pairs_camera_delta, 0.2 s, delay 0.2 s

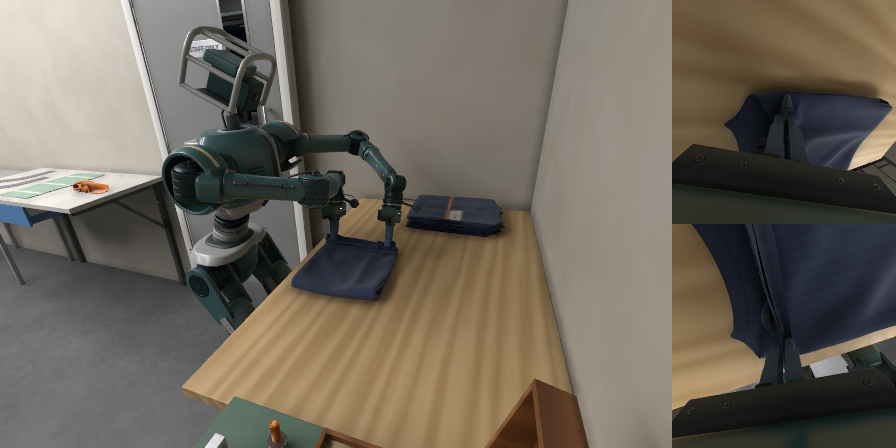R -6 45 1268, -2 97 24, -39 21 -90, 5. L 180 67 1198, -11 99 2, -37 -2 -93, 4. Base. Camera 1402, -6 -91 -40

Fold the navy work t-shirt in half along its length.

R: position x=+1 y=+0 z=+2 rotation rx=+1.3 ry=+0.1 rz=-0.6 grip=+6 | L: position x=+1 y=+0 z=+3 rotation rx=+1.4 ry=+0.1 rz=-0.6 grip=+15
